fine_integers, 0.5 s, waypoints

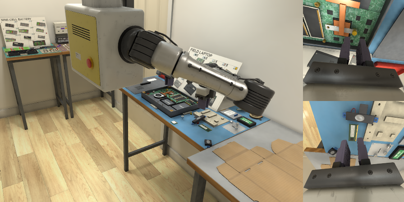R 407 -205 114, 0 0 -100, 98 22 0, 19. L 527 171 76, 0 0 -100, 7 100 0, 17. Base. Camera -433 -840 624, 57 70 -44, 79 -62 3
40671,-20546,11423,-19629,-24491,-9,1942,52686,17101,7618,1140,31390,25,1740,0,0,0

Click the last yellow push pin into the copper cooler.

42114,-15319,10185,-9548,-29945,-68,1942,52706,17114,7631,1145,31405,-13,1740,4,-5,3
